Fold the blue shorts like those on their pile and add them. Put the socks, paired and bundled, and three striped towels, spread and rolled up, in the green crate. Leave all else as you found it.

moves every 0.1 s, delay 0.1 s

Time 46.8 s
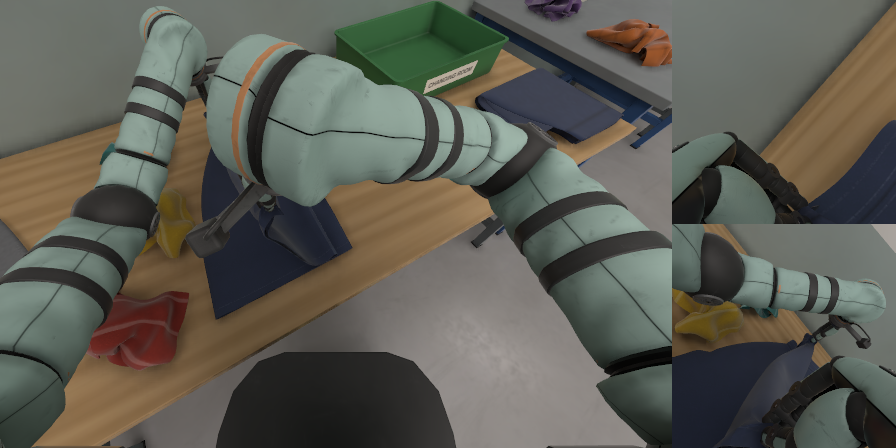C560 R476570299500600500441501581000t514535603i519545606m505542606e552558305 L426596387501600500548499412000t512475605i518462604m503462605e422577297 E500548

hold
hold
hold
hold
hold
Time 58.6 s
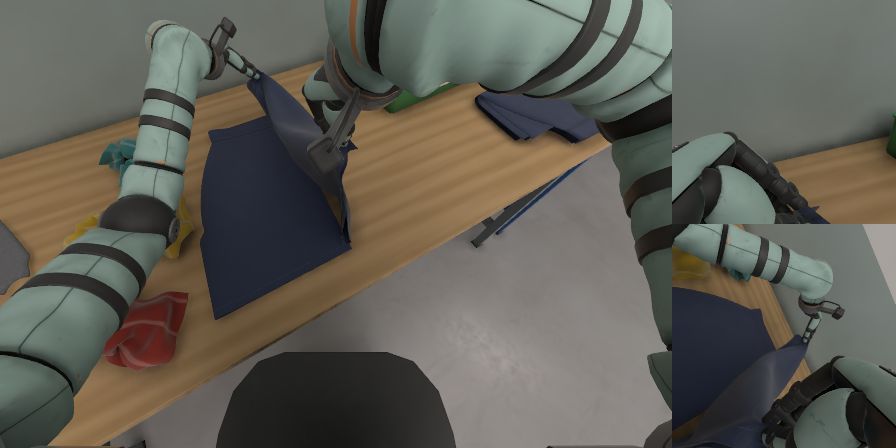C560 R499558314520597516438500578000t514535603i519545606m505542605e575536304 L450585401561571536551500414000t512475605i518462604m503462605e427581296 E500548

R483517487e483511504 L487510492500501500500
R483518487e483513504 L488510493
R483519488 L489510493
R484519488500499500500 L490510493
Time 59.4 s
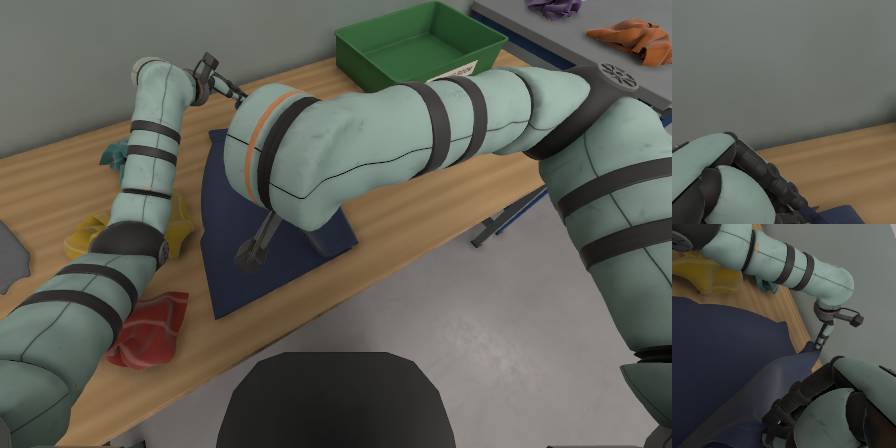C560 R483576305521596517437500577000t514535603i519545606m505542605e559543307 L440596396561571535550500414000t512475605i518462604m503462605e421589290 E500548

R485520489 L493508495
R485521489499499500500 L493508495
R485520489 L493507495
R485520489 L494507495
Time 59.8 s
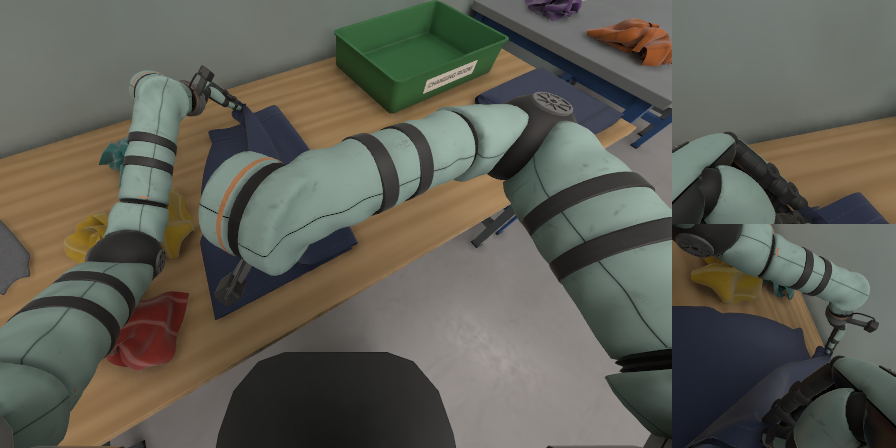C560 R476585300520597517436500577000t514535603i519545606m505542605e551550306 L436600394561571535550500414000t512475605i518462604m503462605e419592287 E500548

R485520489 L494507495
R486520489501499501500e486521494 L494508495
R486520488e486522493 L494508496
R486520488500499500500 L495508496
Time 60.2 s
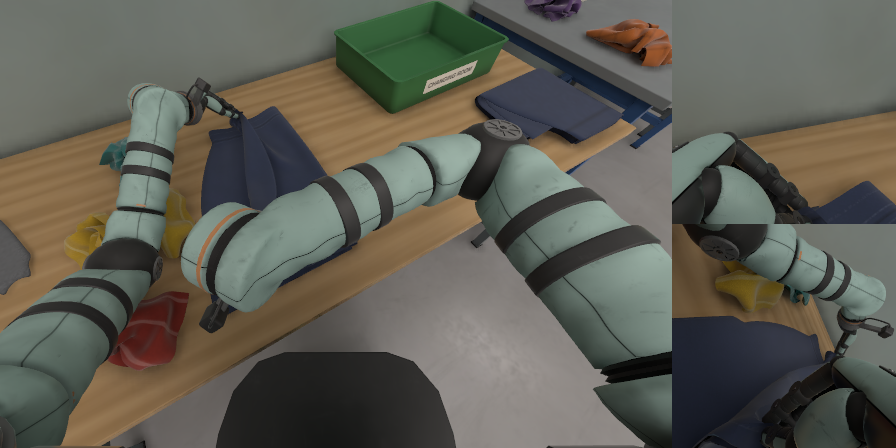C560 R469595296520596517435500576000t514535603i519545606m505542605e543557304 L433605393561571535550500413000t512475605i518462604m503462605e417594285 E500548

R486520489500498500500 L495509495
R486520489 L495508496
R486520489500499501500 L495508496
R486520489 L495508496
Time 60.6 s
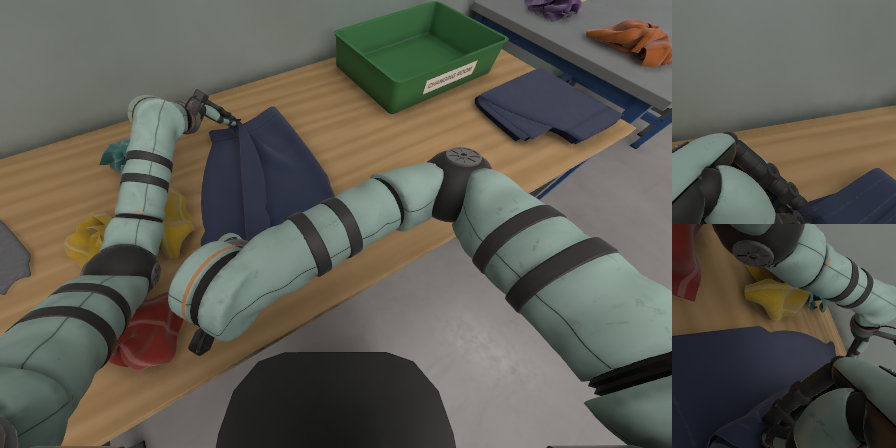C560 R463605292520596518434500575000t514535603i519545606m505542605e536564301 L431609391561571535550500414000t512475605i518462604m503462605e416596283 E500548

R486520489500499501500 L496507496
R489515491 L497505497
R494510493500499500500 L498503498
R498504496 L500501498
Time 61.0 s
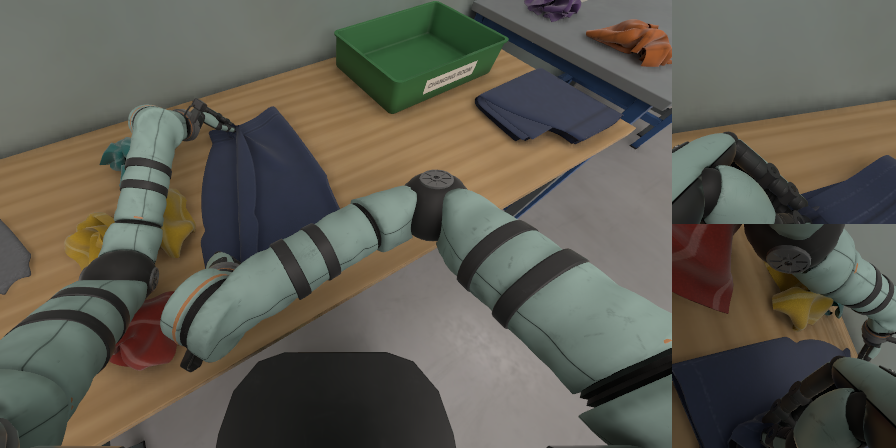C560 R457613288520596518433500574000t514535603i519545606m505542605e531570297 L429613390561571535550500413000t512475605i518462604m503462605e415597282 E500548

R500500498
hold
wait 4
L502498500
hold
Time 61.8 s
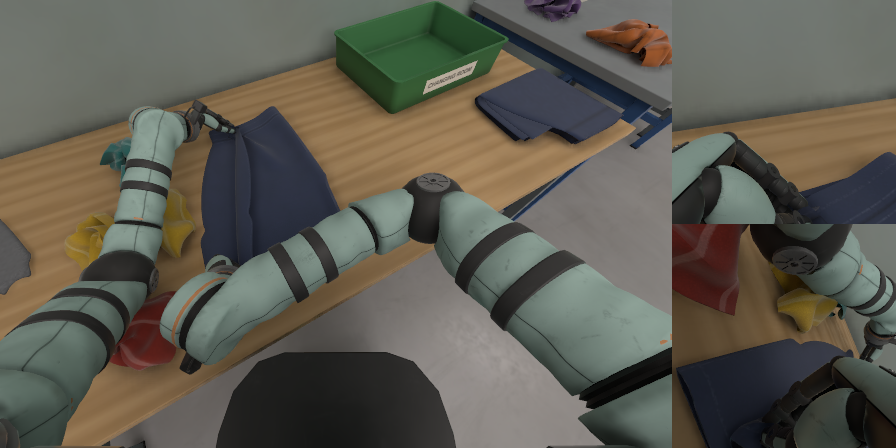C560 R456614288520596518433500574000t514535603i519545606m505542605e530570297 L429613390561571535550500414000t512475605i518462604m503462605e415597281 E500548

L501498499
hold
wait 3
R493499493e492495499 L492498494
R486500488500499501500e483488497 L485498490500499500500
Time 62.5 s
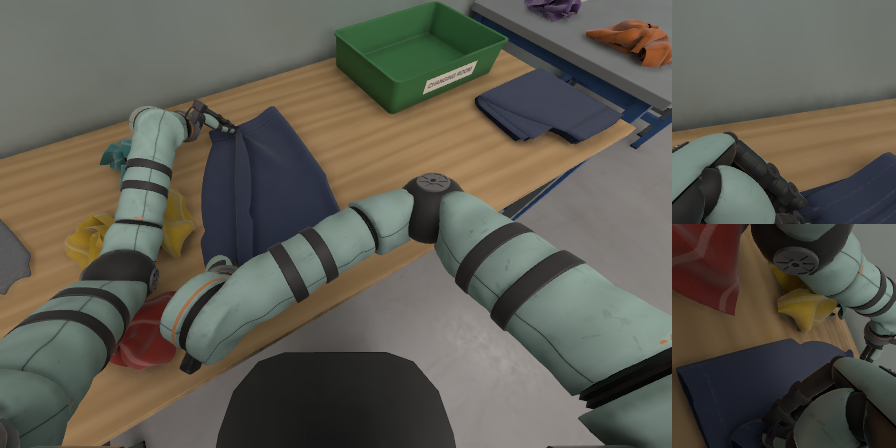C560 R456614287520596518433500574000t514535603i519545606m505542605e530570297 L428613390561571535550500413000t512475605i518462604m503462605e415597281 E500548

R489499491e488491498 L488498492
Re497497499
hold
R502499499
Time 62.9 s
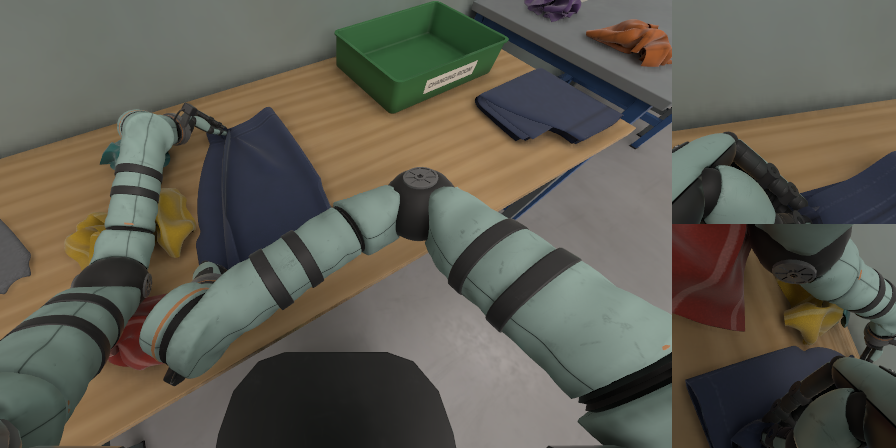C560 R452614285519597518432500573000t514535603i519545606m505542605e525567296 L424613388561571536551500414000t512475605i518462604m503462605e413598279 E500548

hold
hold
hold
hold
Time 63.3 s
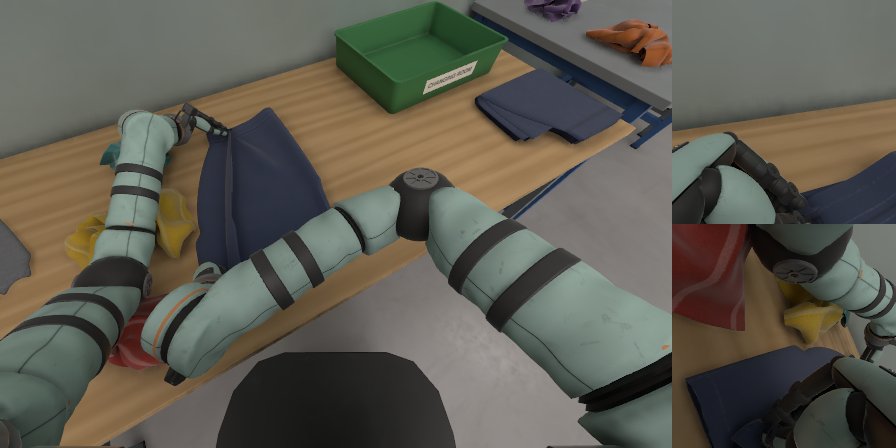C560 R452614285519597518432500573000t514535603i519545606m505542605e525567296 L424613388561571536551500414000t512475605i518462604m503462605e413598279 E500548

hold
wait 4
Rt502522489i497483491m499492495 L501498499501500500500t504472488i497515492m501508495
Rt500510495i498493496m499500498 Lt502483494i499503498m500498498
Rt499492500i499508499m498512500 Lt501499499i500485502m500486501
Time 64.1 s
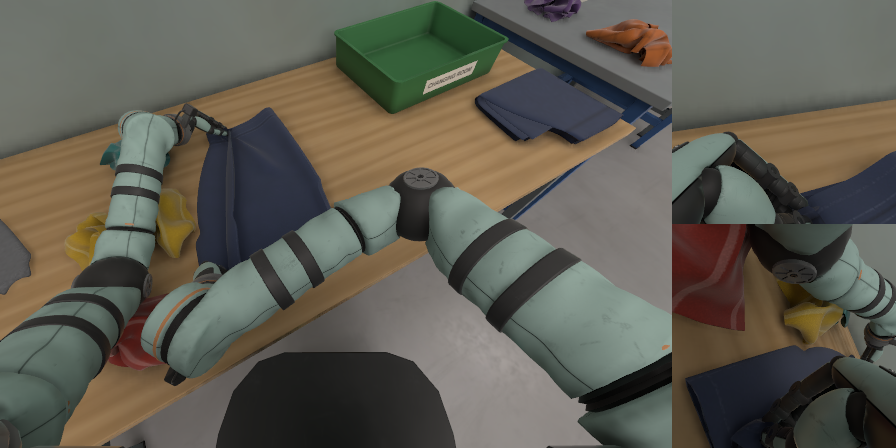C560 R452614285519597518432500573000t514535603i519545606m505542605e525567296 L424613388561571536551500414000t512475605i518462604m504462605e413598279 E500548

Rt499483501i499514500m499514500 Lt501507500i501480502m500479500
Rt498481502i499515500m499518501 Lt500510500i500478500m500481499
Rt499486501i499512500 Lt500510500i500486499m500488499
Rt500495500i499507499m500505500 Lt500505500i499494499m500495500
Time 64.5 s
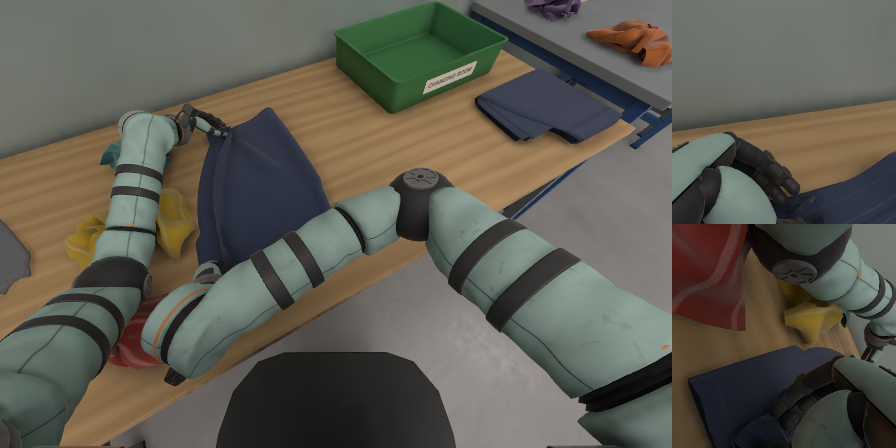C560 R452614285519597518432500573026t513520604i518559606m504558605e525567296 L424613388561570536551500414026t513480604i518442606m503442605e413598279 E500548

Ri500501500 L501498499t500501500i500499500
Rt500501500i500499500m500499500 Lt500499500
Ri500498500 Lm500501500
Ri500498500 Li500501500
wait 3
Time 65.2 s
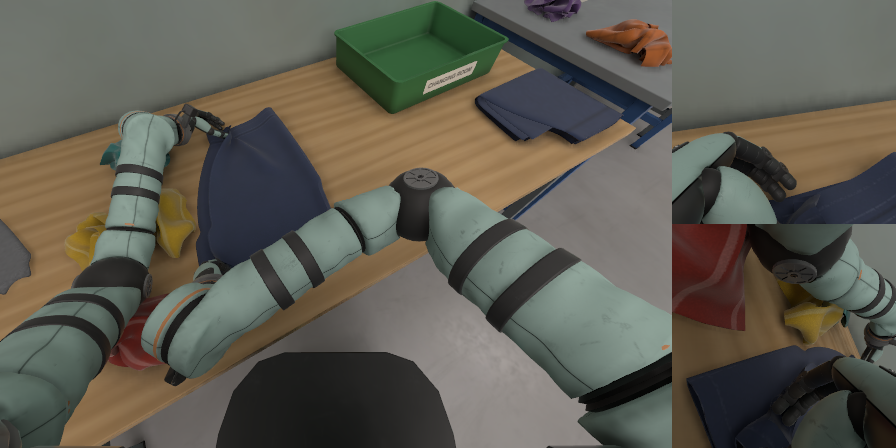C560 R452614285519597518432500573030t513518604i517561605m504561605e525567296 L424614388561570536551500414031t513483604i518439605m503439605e413598279 E500548

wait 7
R502499499
hold
hold
R498491498499501501500t500498500i500502500m500502500e497488503 L494493495499500501500t500502500i500498500m500497500
R496482496498501501500t500493500i500507500m500507500e494475505 L487486491498500502500t500506500i500493500m500493500
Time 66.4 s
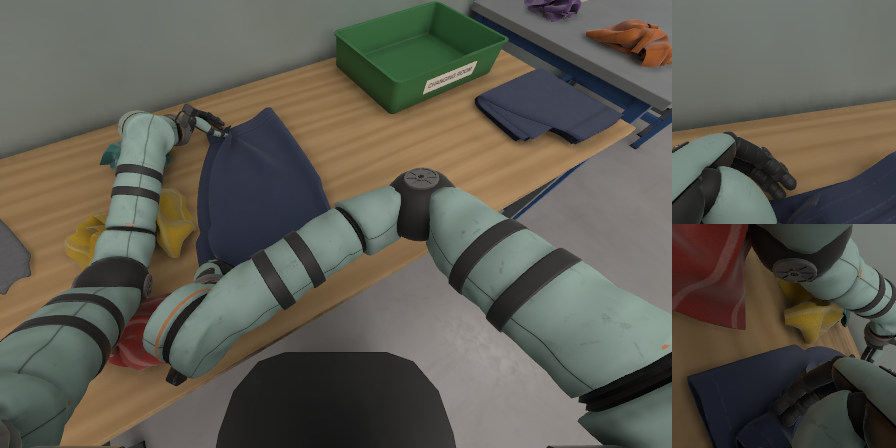C560 R452614285518597517432500574030t513518604i517561605m504561605e525567296 L424613388561571536551500414031t513483604i518439605m503439605e413598279 E500548

R496473496497500502500e496465506 L482480488497501505500
R499468499496501504500e503467507 L481476487496502508500
R507469507496502505500 L486475488495502510500
R515473515497502504500 L493477490494503512500
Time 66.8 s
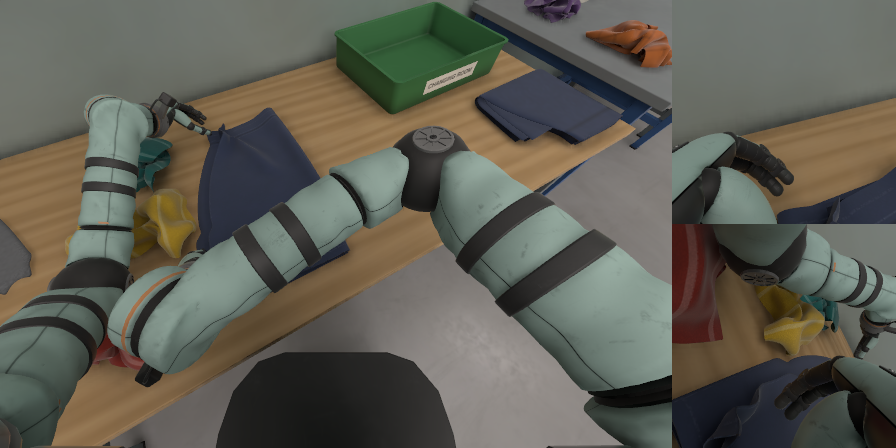C560 R451603284514598513433500575043t513512604i518567605m504567605e524554299 L416606383555578531550500413043t513488604i518433605m503433605e407596278 E500548

R521478523497501504500 L498481491494503512500
R525483527497501503500 L500484492494503511500
R527487528497502502500 L502487492495503509500
R527489529498501502500 L502489492496503508500
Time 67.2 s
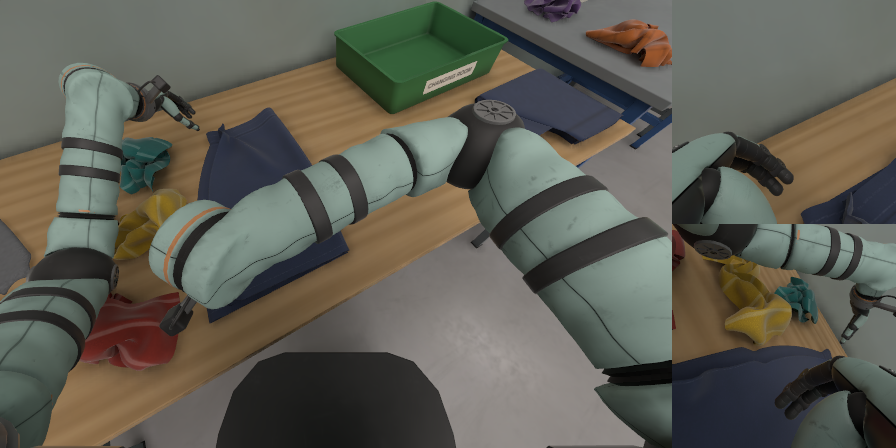C560 R460594295509599507435500576044t513511604i517567605m504568605e538550304 L414599379541588522546501411043t513488604i518433605m503433605e404591280 E500548

R527491529499501502500 L503491492496502507500
R528493529499501502500 L503492492497502506500
R529494529499501502500e537514500 L503493493497502506500
R529494529499501502500e535517498 L503494493497501506500
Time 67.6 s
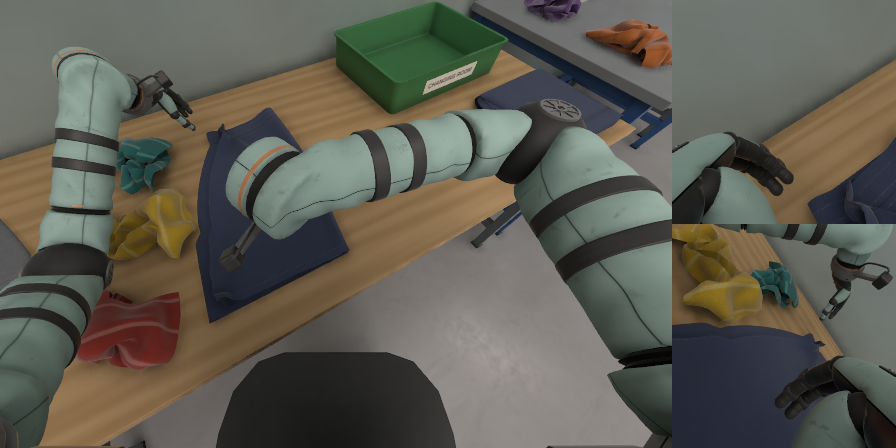C560 R472591308506600505436500577044t513511604i517567605m504568605e555552307 L414596376533593516543501410043t513488604i518433605m503433605e403589281 E500548

R529495530499501501500e533512496 L504495493497501505500
R528496529499501501500 L504495494498502504500
R528496528499501501500 L504495493498502504500
R529497528499501501500 L505497493498501504500
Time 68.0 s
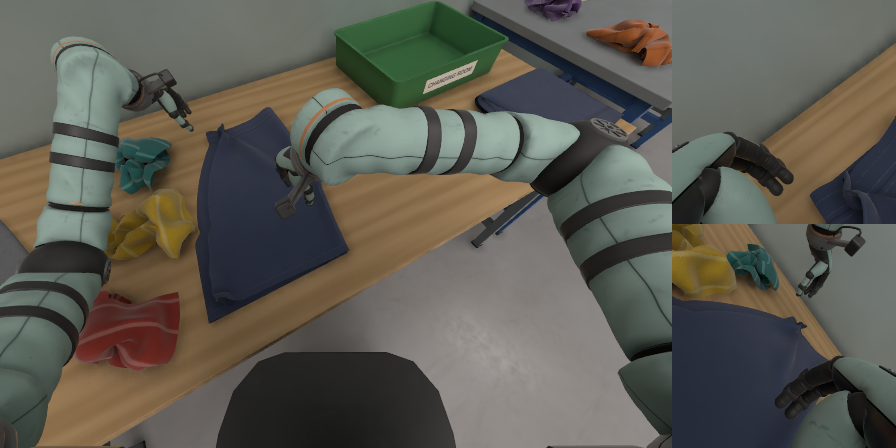C560 R484590321503600503437500578044t513511604i517567605m504568605e570557305 L415594373526596512541501409043t513488604i518433605m503433605e402588281 E500548

R530497529499501501500 L505497494498501504500
R529497529499501502500 L504497494497501504500
R529498529 L504497494498501504500
R528498527500500501500 L504497494498501504500
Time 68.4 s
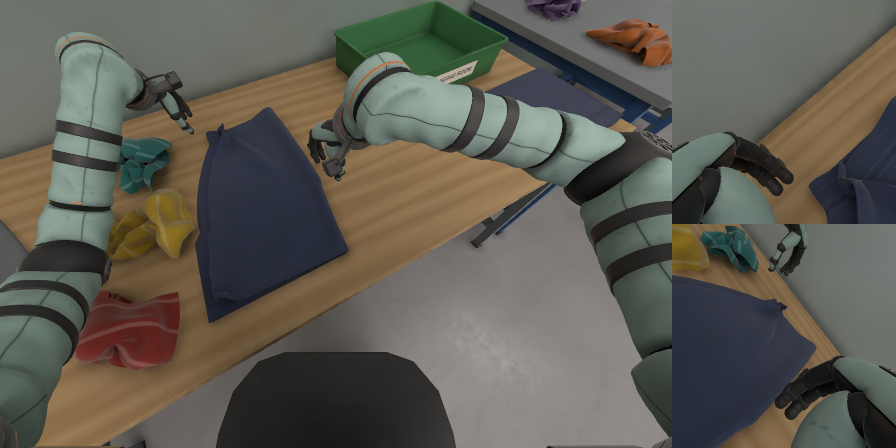C560 R496589334501600500438500578044t513511604i517567605m504568605e581558302 L417594371520598508539500408043t513488604i518433605m503433605e402588282 E500548

R522498521500500501500 L504497495498501503500
R515499514 L503498496499501502500
R508499507500501500500
hold
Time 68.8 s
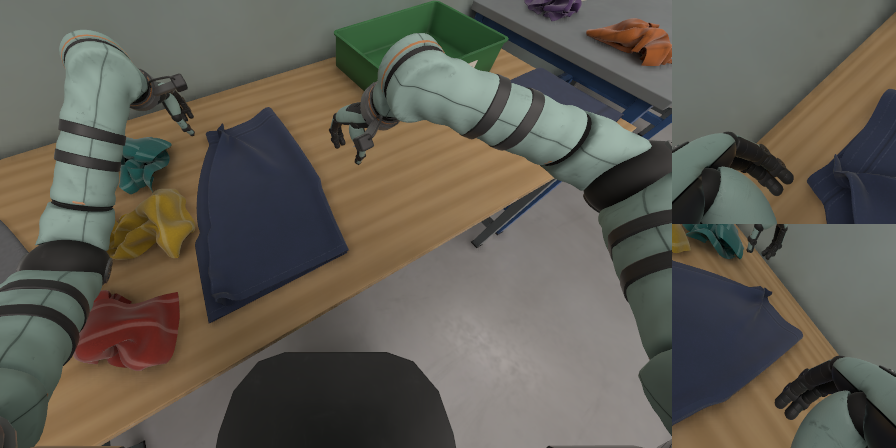C560 R505589343500600500438500578044t513511604i517567605m504568605e588559299 L418594369516598506538500408043t513488604i518433605m503433605e402588282 E500548

R500498499 L500498499
hold
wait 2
L501498499
R501498498 L502498499 B500499502
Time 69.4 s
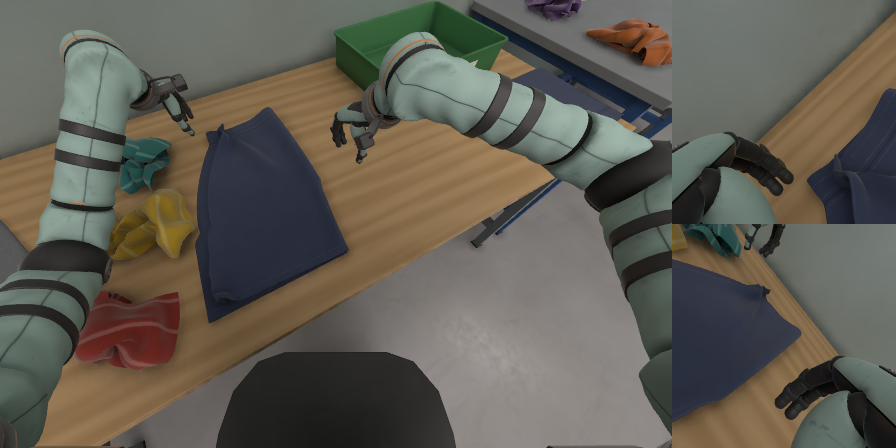C560 R505589343500600500438500579044t513511604i517567605m504568605e588559299 L418594369516598506538500408043t513488604i518433605m503433605e403588282 E500548

R502498498 L503498500 B501498503
R504499497500501500500 L504498500500501500500 B501498505
R504499497500502500500 L505498501500502500500 B502497507
R504498496500502500500 L506498501500502500500 B502496508
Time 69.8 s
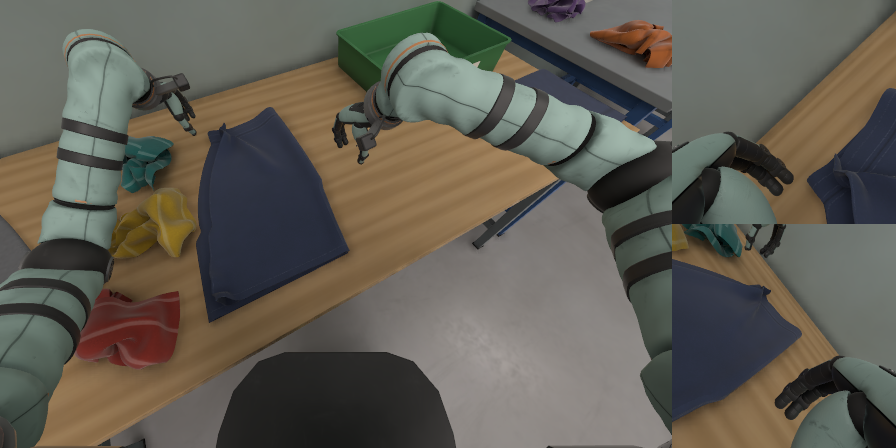C560 R506589343500600500439500579044t513511604i517567605m504568605e589559298 L419594370516598506537499407043t513488604i518433605m503433605e403587283 E500548

R505499496500502500500 L507498502500502500500 B503495509
R506499495500502500500 L508498502500502500500 B503494511
R506499495500502500500 L509498503500502500500 B503493513
R507498494500503500500 L510498503501503500500 B504492514
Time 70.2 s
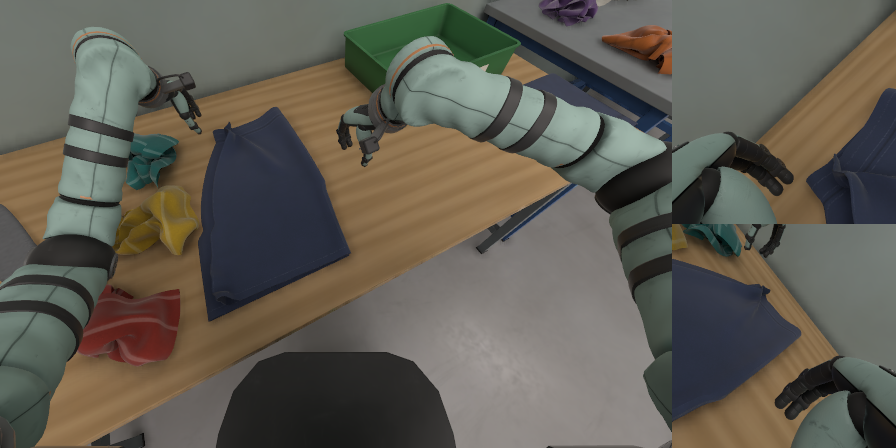C560 R508589341500600500442500581044t513511604i517567605m504568605e590558297 L422594371517598505534499406043t513488604i518433605m503433605e404587284 E500548

R507498494500503500500 L510498502501503500500 B504492515
R508499494500503500500 L511498503500503500500 B504492517
R508499493500504500500 L512498503500504500500 B505491518
R508498492500504500500 L513498503500504500500 B505490519
